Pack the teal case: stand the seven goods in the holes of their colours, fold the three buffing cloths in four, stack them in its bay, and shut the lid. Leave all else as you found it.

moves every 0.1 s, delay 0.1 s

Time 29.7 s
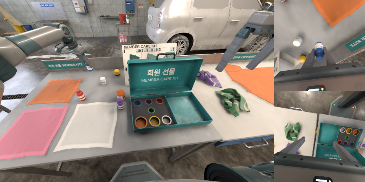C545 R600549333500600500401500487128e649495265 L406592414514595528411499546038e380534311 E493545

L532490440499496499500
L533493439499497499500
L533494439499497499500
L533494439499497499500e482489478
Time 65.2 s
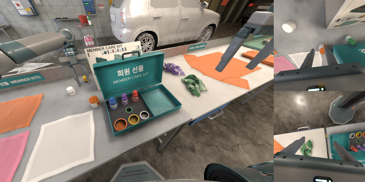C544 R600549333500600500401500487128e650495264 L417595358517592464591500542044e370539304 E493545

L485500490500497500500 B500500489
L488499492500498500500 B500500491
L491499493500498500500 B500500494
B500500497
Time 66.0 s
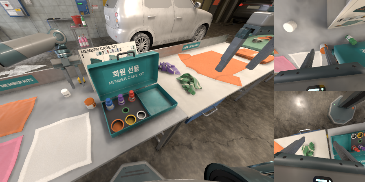C544 R600549333500600500401500487128e650495265 L412595354518592464589500546044e366538299 E493545

L507499502
L516499506
L527500512
L534500516
L538500518
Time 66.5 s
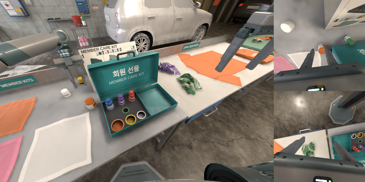C544 R600549333500600500401500487128e650495265 L417595357518592464589500545044e371539304 E493545

L540500518e532498526
L540500518e533497525
L541500518
L541500519
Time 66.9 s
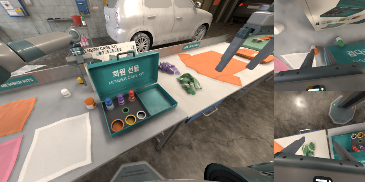C544 R600549333500600500401500487128e649495265 L429595362518592464589500545044e378538310 E493545

L541500519
L540500519
L540500518e539501521
L537503515e536501518
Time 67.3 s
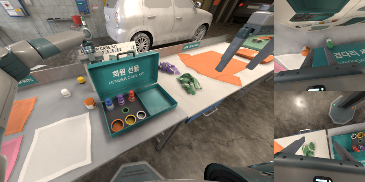C544 R600549333500600500401500487128e649495265 L442595369518592464589500545044e389538318 E493545

L533507511e531503515
L523512504e520506510
L513515499
L505512496
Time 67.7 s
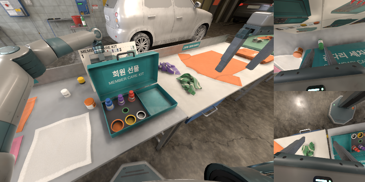C544 R600549333500600500401500487128e649495265 L453598374518592464589500545044e399539323 E493545

hold
hold
hold
L501505497
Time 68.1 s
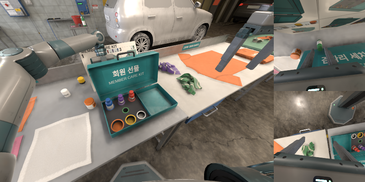C544 R600549333500600500401500487128e649495265 L455601373518592464589500546044e399540323 E493545

L501511495
L502517492
L503518491
L503518491
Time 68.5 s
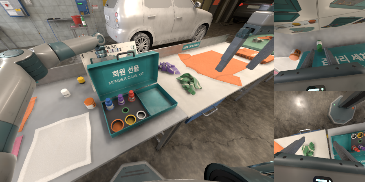C544 R600549333500600500401500487128e649495265 L455604372518592465589500545044e398542323 E493545

L503515492
L502510494
hold
hold
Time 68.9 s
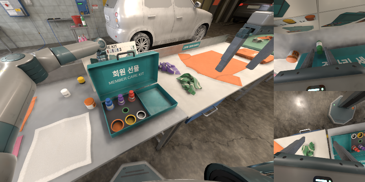C544 R600549333500600500401500487128e649495265 L457609370518592464589500545044e397545323 E493545

hold
hold
L499499499500500500496
hold
L499499499500500500496
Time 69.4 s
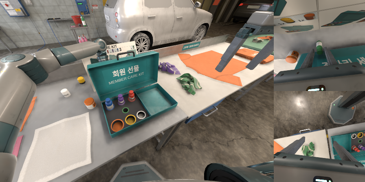C544 R600549333500600500401500487128e649495265 L457610370518592464589500546040e397546323 E493545

hold
L499499499500500500496
hold
L499499499500500500496
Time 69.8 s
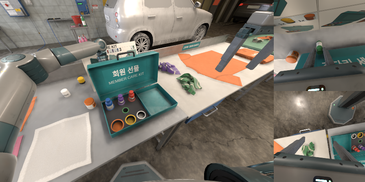C544 R600549333500600500401500487128e649495265 L457610370518592464589500546032e397546323 E493545

hold
L499499499500500500496
hold
hold
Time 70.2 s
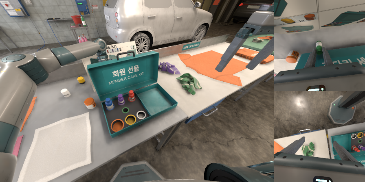C544 R600549333500600500401500487128e649495265 L457609370518592464589500546027e397546323 E493545

hold
L500499498500500500496
hold
hold
L499499499
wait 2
L498491502
L496482506e506491501
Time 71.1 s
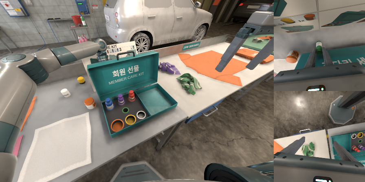C544 R600549333500600500401500487128e649495265 L457609370518592464589500546027e397546323 E493545

L494472510e510485503
L491467510e510481502
L484467506
L475472499
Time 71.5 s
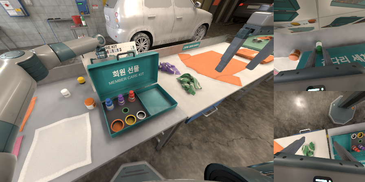C544 R600549333500600500401500487128e649495265 L455603372518592464589500546027e399542323 E493545

L462481489
L452490480
L445496474e454499474
L443497472e453498470
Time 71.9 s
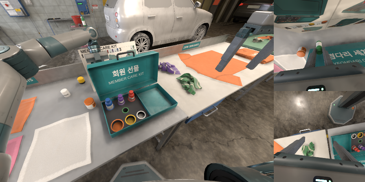C545 R600549333500600500401500487128e649495265 L445595370518592464589500546027e392538319 E493545

L444498471500500500500
L444498471
L445498470
L448498470500497500500e461502466
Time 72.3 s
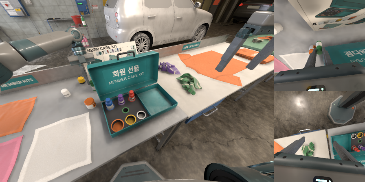C544 R600549333500600500401500487128e650495265 L427595361518592465589500546027e376538309 E493545

L464497469499491500500e465500466
L482495468499484500500e468498466
L498493469499479500500
L505492470500477500500
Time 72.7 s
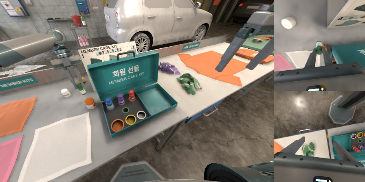C544 R600549333500600500401500487128e650495265 L414594351521592466585500553027e364538297 E493545

L507492470500476500500
L507493470500476499500
L507493470500476499500
L509493471500476499500
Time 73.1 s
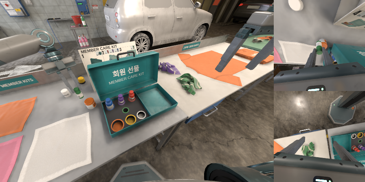C544 R600549333500600500401500487128e650495265 L416592341530592474565500576027e353538283 E493545

L514494471499476500500e482497469
L522495471499476500500
L529496471499476500500
L535496471500476499500
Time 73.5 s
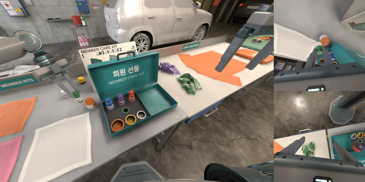C544 R600549333500600500401500487128e650495265 L420591333535592482545500589027e349537275 E493545

L537496471500476499500
L538496471500476499500
L539497472500476499500
L541498474500476499500e502490499
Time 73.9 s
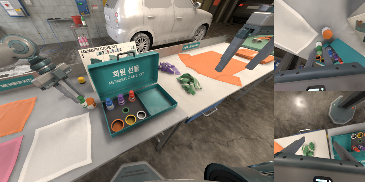C544 R600549333500600500401500487128e650495265 L432590324539592493519500598027e346536269 E493545

L549499485499477499500e510483515
L557500497499479499500
L564501507499480499500
L567502512500481500500
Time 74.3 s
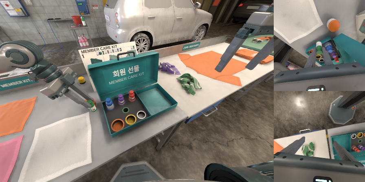C544 R600549333500600500401500487128e650495266 L450590319539592504489500599027e351530277 E493545

L567502514500481500500e547475558
L566503514501482499500e552476556
L560509514501486499500e551483551
L551516513501490499500e547493545
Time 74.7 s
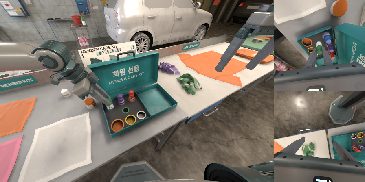C544 R600549333500600500401500487128e649495265 L469591323537592511471500596027e363523291 E493545

L538519511
L525517509500497499500
L513511505
hold
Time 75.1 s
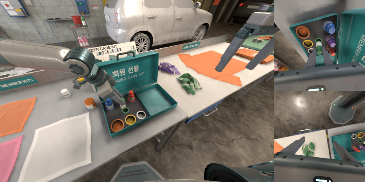C544 R600549333500600500401500487128e649495265 L484597328537592515463500593027e376522305 E493545

hold
hold
hold
hold
L499506499
